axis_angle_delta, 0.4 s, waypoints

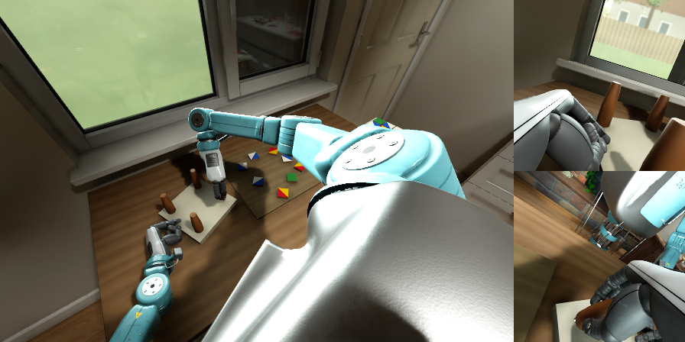R 420 -352 865, -1 0 -100, -69 73 0, 20, tips 15 28 124, 21 63 125, 4 64 125. L 485 -205 811, 17 -87 -46, -98 -11 -16, 0, tips 21 -44 80, 17 -49 125, 6 -43 74. Base. Head -57 47. Camera 102 -67 1384, 37 -58 -73, -84 -54 0

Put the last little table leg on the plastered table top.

right position: -0.2 0.5 -0.1; rotation: -0.98 -0.17 -0.05 9.3; gripper: 0.5; thumb: 0.0 1.1 -0.3; index: 0.0 -0.6 -0.2; middle: 0.0 -0.5 -0.2
left position: 0.1 0.5 -1.0; rotation: 0.85 0.53 -0.06 1.2; thumb: 0.1 -0.1 0.0; index: -0.3 -1.1 0.1; middle: 0.0 0.0 0.0
base: 0.0 0.0 0.0
